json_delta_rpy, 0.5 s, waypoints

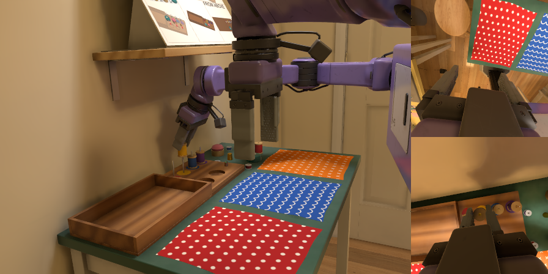R 667 -134 112, 49 -8 -87, -16 -99 0, 29. L 360 250 232, 0 0 -100, -16 -99 0, 94. Base. Camera 252 758 373, 34 -91 -24, -94 -34 -5

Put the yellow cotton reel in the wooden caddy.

{"right": {"position": {"x": 0.5, "y": 0.2, "z": -18.2}, "grip": 0.27}, "left": {"position": {"x": -0.1, "y": 0.0, "z": 0.1}}, "base": {"forward": -0.2, "left": 0.0, "turn_left": 0.0}}
